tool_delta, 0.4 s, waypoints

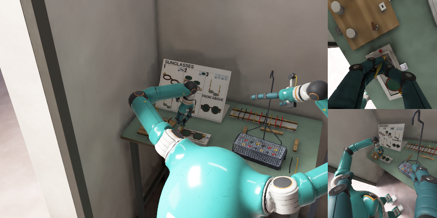R 389 829 1199, -48 58 65, 87 37 32, 126, tips 0 -75 146, 12 74 147, -12 74 147. L 64 1233 1574, -17 99 3, 80 12 58, 0, tips 0 0 142, 12 -5 146, -12 0 144. Base. Camera 1312, -2 58 81, 100 3 0

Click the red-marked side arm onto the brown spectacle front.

R500501500 L500500502500499500500t500480487i500521489m500515492 B499500500
